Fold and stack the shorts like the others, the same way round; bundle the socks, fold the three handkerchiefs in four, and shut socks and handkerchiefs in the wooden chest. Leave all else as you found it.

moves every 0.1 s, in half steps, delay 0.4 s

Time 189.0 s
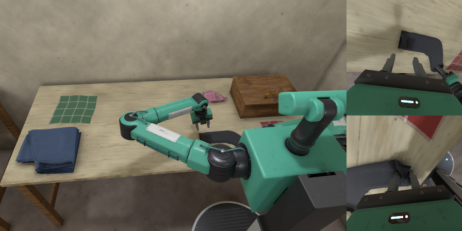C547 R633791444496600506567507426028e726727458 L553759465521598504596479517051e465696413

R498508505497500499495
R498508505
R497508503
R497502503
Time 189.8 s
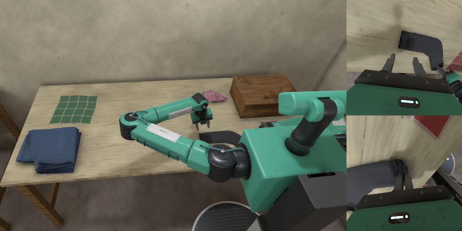C547 R630790446495600505568507427005e724727459 L553759465521598504596479517051e465696413

R494472507496500495500
R490474508496500495500
R490476508494500496500
R489480511490500491500
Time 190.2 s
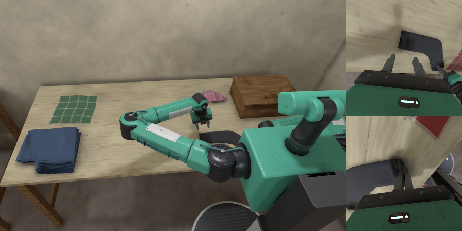C547 R630787447497600503568504426005e722725461 L553759465521598504596479517051e465696413

R486482514486500486500
R483484517484500485500
R481486522482500486500
R481488522482500486500
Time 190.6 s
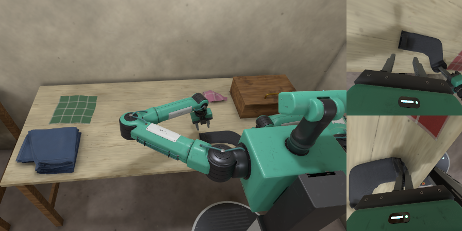C547 R628782449501600499567499426005e718722465 L553759465521598504596479517051e465696413

R480490520484500485500
R480496520484500485500
R480502520484500485500
R482508520484500485500
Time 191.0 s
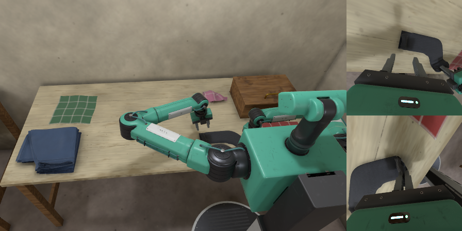C547 R624779453511599488567484427005e711721468 L553759465521598504596479517051e465696413

R484512519484500485500e446488516
R485514516484500485500e445474519
R487512516484500485500e444474517
R490514512486500486500e451480512
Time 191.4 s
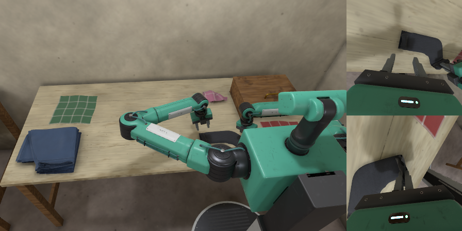C547 R619779458523594474563465431005e698720472 L553759465521598504596479517051e465696413

R491516510487500488500e452492508
R494518507487500488500e456498504
R496516506487500488500e460500502
R499508503e475502501
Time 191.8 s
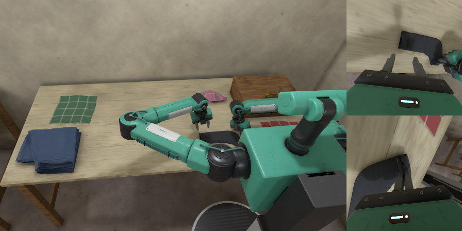C547 R616781462533587464559451436005e689716475 L553759465521598504596479517051e465696413

Re490498502
R504498499500500500500
hold
R501500497
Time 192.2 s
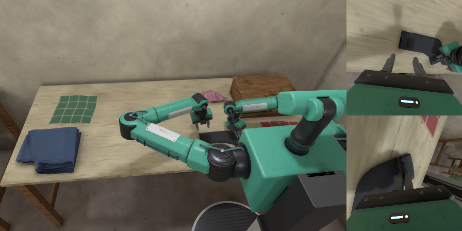C547 R614785464541580456554440441005e680715476 L553759465521598504596479517051e465696413

hold
hold
hold
hold
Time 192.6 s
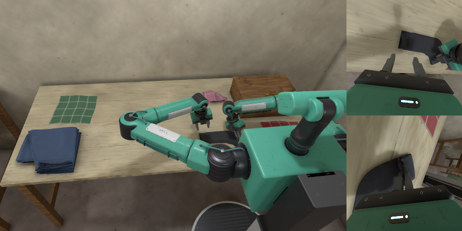C547 R614786464542579455553439442005e679714477 L553759465521598504596479517051e465696413

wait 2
R502498499503500503510
R501498502507500506518
R499498503510500509500
R498498501510500509512
R498498501510500509500
R497496503509500507500
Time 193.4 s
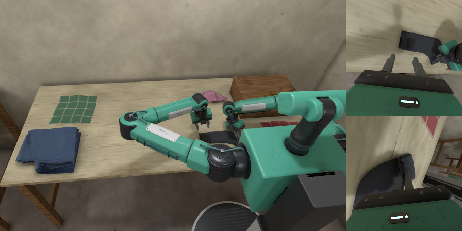C547 R614786464540580456554440441018e680714477 L553759465521598504596479517051e465696413

R490496512509500507500
R481498522508500510503
R474498532508500510500
R467496538510500509500
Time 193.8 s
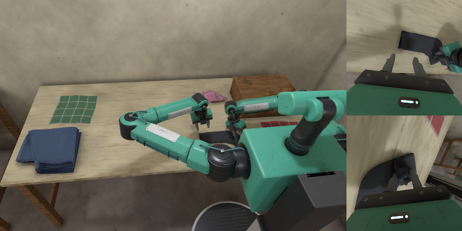C547 R613786465536585461557447437035e683713477 L553759465521598504596479517051e465696413

R470494533510500509500
R479492523510500509512
R494480507515500511500
R508468493519500516510
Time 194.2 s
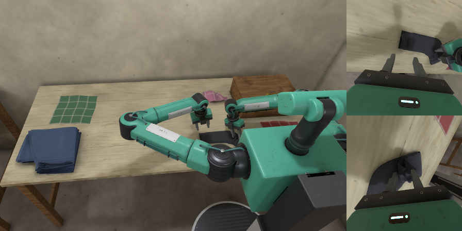C547 R609785469530589467560455434038e682712477 L553759465521598504596479517051e465696413

R517460483520500520500
R521462477520500520500
R524474474516500515500
R524488474513500512505
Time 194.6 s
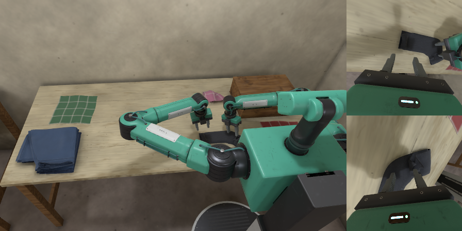C547 R604783475524594475563465431050e681710478 L553759465521598504596479517051e465696413

R525494471512500510500
R528496468512500510500
R532496466511500511500
R532498466511500511505
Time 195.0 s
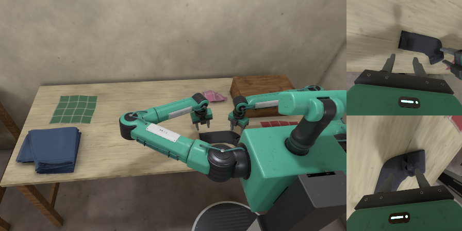C547 R608776470510599489567485427060e694705477 L553759465521598504596479517051e465696413

R535498463512500510500
R533498464510500509500
R521498477507500506500
hold
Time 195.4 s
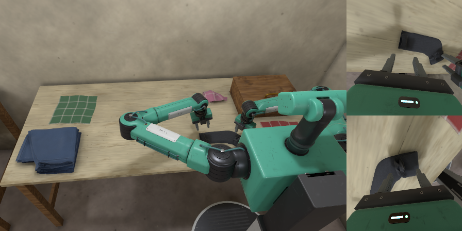C547 R614775464502600498567497426065e704705475 L553759465521598504596479517051e465696413

R501500497
hold
hold
hold
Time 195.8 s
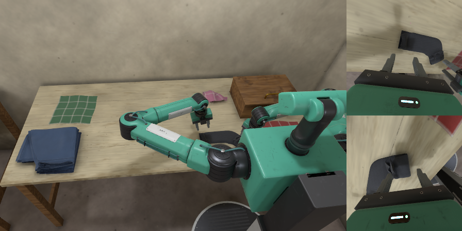C547 R620775458495600506567508426070e713705472 L553759465521598504596479517051e465696413

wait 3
R529484504499492498497 L528500494501510504500
R555468509497482499496 L551502489500522506500
R564462512497480499500 L564504488501526508500
R562466511497480497500 L564506488501526508503
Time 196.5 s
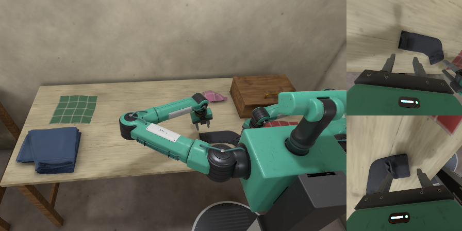C547 R620775457495600506567507426070e712706472 L553759465521598504596479517051e465696413

R557466508499480496500 L560506488501526508500
R555468509499480496496 L558508489501526508500
R555470509497478497500 L558508489501526508500e555496560
R553472510497478497500e546472469 L558508489501526508500e558498557
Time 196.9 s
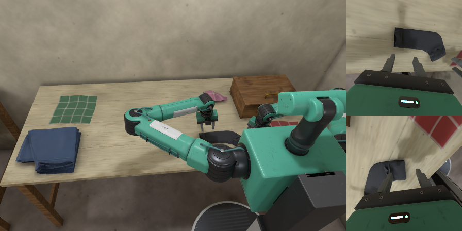C547 R630769460496600504576505435066e725699467 L563760463516599501599484502051e473697425

R551474510499480496500e541474472 L558508490501526508500e561506554
R547478510499480496497e536480471 L556512489501524508500e562506551
R544482509499478498500 L558514490503524507500
R544482509499478498500 L561512492504524505500
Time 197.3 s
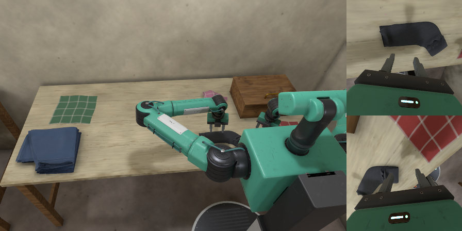C547 R642763462498600501585502448062e737693460 L576762461510600499598490482054e484697438

R543482507499478498500 L565514490504522505500
R541482508500478500500 L567516489504522505500
R540484508500476500500 L569518491504522505500
R538484509500476500497 L569520491504522505500
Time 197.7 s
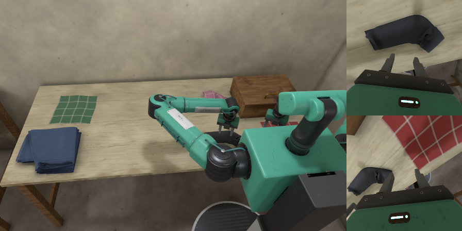C547 R651759464500600501592500460059e743690454 L587765460504600499594496466054e495698446

R535486508500478500500 L564522493505522507500
R533486509500478500500 L558522490504524505500
R533488509500478500500 L550524491504522505500
R531490508500478500500 L541524495506522504500
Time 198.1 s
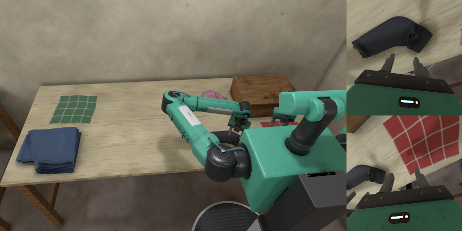C547 R661755467500600500597500477059e751688447 L601769459500600501587501451054e511700455

R530492506501478497500 L528522496506522504500
R526494507501478497500 L516524498504522505500
R514496503500486500500 L506524498
R504496500 L501524497
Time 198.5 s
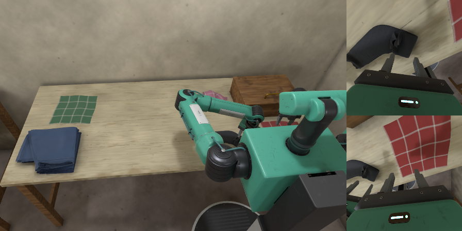C547 R670753469499600500600501496056e758687438 L616775457495600505576507435054e530703461

L499524498
L499526498
L499526498
L499526498
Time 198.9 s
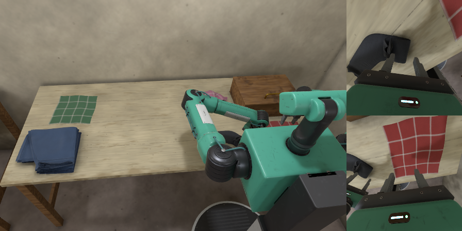C547 R674752471500600500600500508056e760687435 L619780457493599508567510427054e534704462

L499528498
L499526498
L497516499502502499500
hold
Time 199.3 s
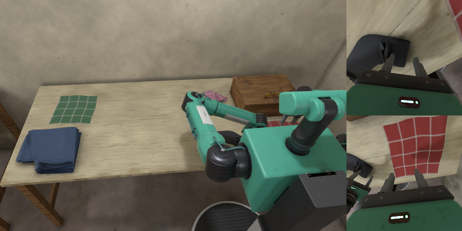C547 R674752471500600500600500508056e760687435 L619786457493599508568510427054e535708461

L497502499500500500500
hold
hold
hold
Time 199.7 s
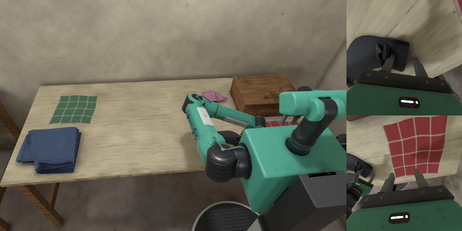C547 R674752471500600500600500508056e760687435 L619790457493599508567510427053e535710461

R495498498
hold
hold
hold
L496502501500500500494
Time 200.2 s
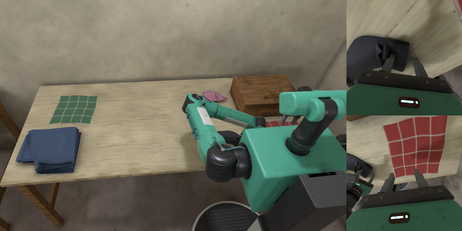C547 R674752471500600500600500508056e760687435 L619790457493599508567511427053e535710461

L493504503500500500486
R497498499 L491504504
L491504504497500499492
L491506505
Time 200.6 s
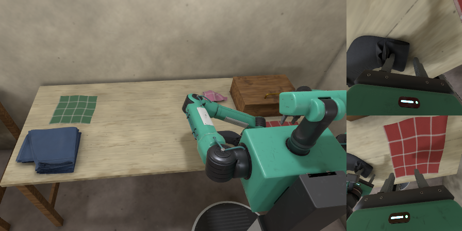C547 R674752471500600500600500508056e759687435 L619790457493599508567511427053e535710461

L493506503499500498492
L491506505
L493508503500500500492
L491508504
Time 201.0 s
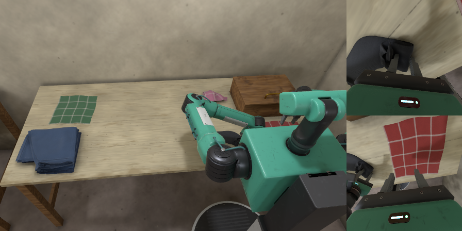C547 R674752471500600500600500508056e759687436 L618790459493599508567511426031e534710461

L494508502498500501492
L493508503
L494508500
L494508500
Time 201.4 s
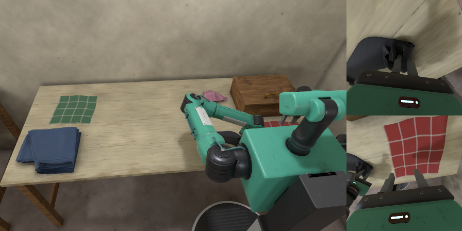C547 R674752471500600500600500508056e759687436 L617790460493599509567511426016e533709461

L493508503
L493502503
L492494501499498498500
L493484503497492497500
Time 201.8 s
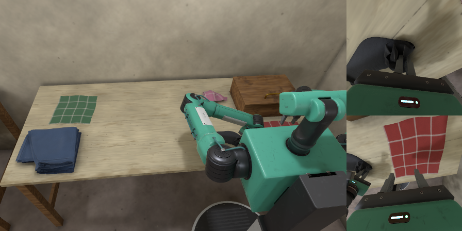C547 R674752471500600500600500508056e759687436 L617790460493599508567511426009e533709461

L493476505496488495500
L490468506495486493500
L486464509493486492500
L485466512493486492500
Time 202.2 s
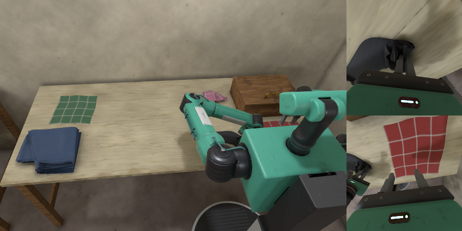C547 R674752471500600500600500508056e759687436 L616789461494600507568510427008e531708460

L485470512493484492500
L485474512491480488500
L484478515491478482500
L480480516490476478500
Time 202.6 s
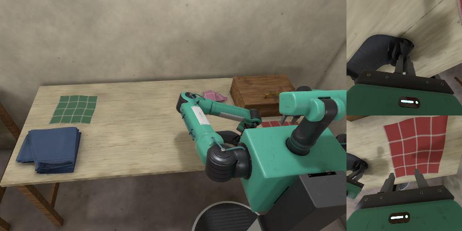C547 R674752471500600500600500508056e759687435 L614784463497600503574504433008e526707460

L478482515490476478495
L476484516490476480500
L476484516490476480500
L475488514488476479500
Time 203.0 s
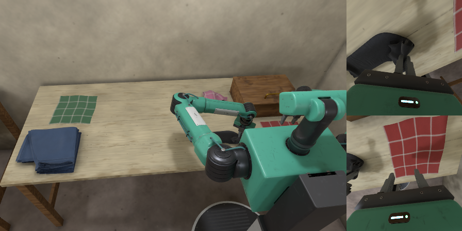C547 R674752471500600500600500508056e759687435 L611778466506600497583493444008e518706457

L476492509490476478500
L475496507493478477500
L472500506495480476500
L471504507494478474500
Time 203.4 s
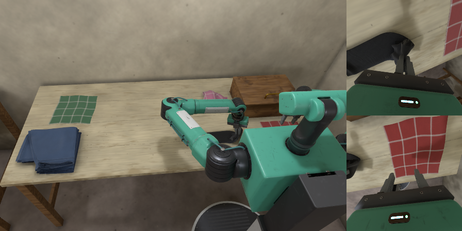C547 R674752471500600500600500508056e760687435 L606774470523597492589476461006e506709451

L470508505496478474500
L472508504496480474500
L473510502496480474500
L475510501496478474500
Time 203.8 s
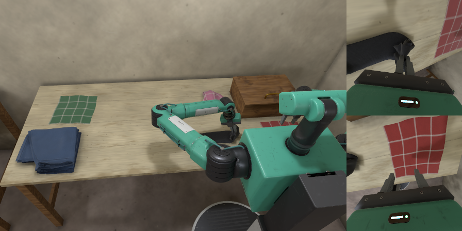C547 R674752471500600500600500508056e760687435 L601774472542590492588457480006e491715440

L477512500497480475500
L478512500498484479500
L480514499500486483500
L484514498500488483500
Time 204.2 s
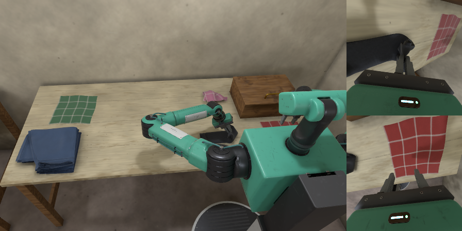C547 R674752471500600500600500508056e760687435 L595776473558581496581442493005e483720431

L486514497502488484500
L485518495502488484500
L488516496501490485500
L493510498
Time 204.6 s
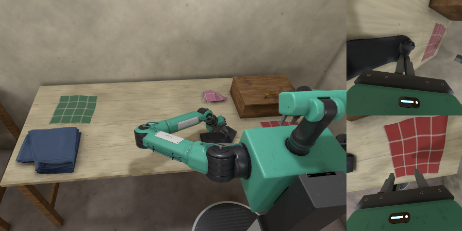C547 R674752471500600500600500508056e760687435 L591779473570571504571430503005e477725420

L499502498500498496500
L501498497
hold
hold
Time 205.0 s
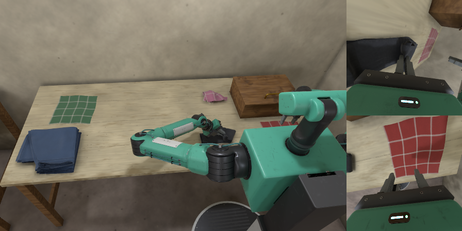C547 R674752471500600500600500508056e760687435 L588782473577563510562422508005e474729412

hold
L499500498500500500510
L499502498500500504504
L499504498
L499502496500500504500
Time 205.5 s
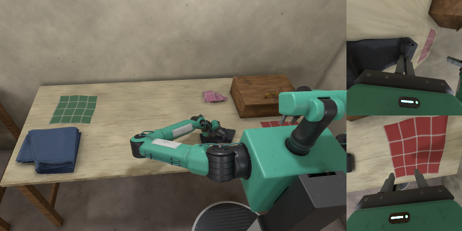C547 R674752471500600500600500508056e759687435 L588783473578561511561421508005e473730411

L497502497498500507516
L495500498498500507500
L493500498498500507518e500486511
L488500496499500515500
